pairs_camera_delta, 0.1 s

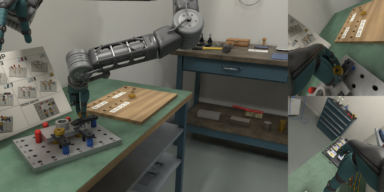R -296 -123 665, -1 95 32, -22 31 -92, 96, tips 15 -12 123, 21 106 124, 4 106 125, -13 107 122. L -215 60 1030, 0 95 31, 36 29 -89, 23, tips 15 -27 124, 24 -66 125, 5 -64 125, -10 -43 55. Base. Camera 471, 1 -95 -32

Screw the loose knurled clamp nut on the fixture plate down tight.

L: position x=+0 y=+0 z=+0 rotation rx=+0.0 ry=+2.6 rz=+0.9 grip=-15 thumb thumb_x=-4 thumb_y=-29 thumb_z=-12 index index_x=-2 index_y=+17 index_z=-6 middle middle_x=+1 middle_y=+11 middle_z=-5 ring ring_x=+0 ring_y=+0 ring_z=+0 | base forward=+0 left=+0 turn_left=+0.0
